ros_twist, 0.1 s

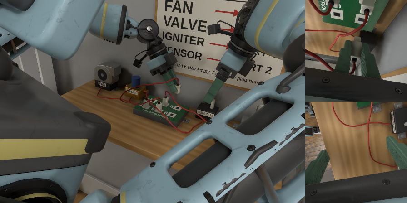R 582 -141 176, -7 31 -95, 97 22 0, 100. L 642 25 104, 13 -56 -82, 98 21 2, 17. Base. Camera 63 -359 433, 67 56 -49, 66 -75 5

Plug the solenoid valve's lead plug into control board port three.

right_twist: {linear: {x: 0.000, y: 0.000, z: 0.000}, angular: {x: 0.00, y: 0.00, z: 0.00}}
right_gripper: {position: 0.100}
left_twist: {linear: {x: 0.000, y: -0.011, z: -0.097}, angular: {x: 0.00, y: 0.00, z: 0.00}}
left_gripper: {position: 0.000}
cmd_vel: {linear: {x: 0.000, y: 0.000}, angular: {z: 0.00}}
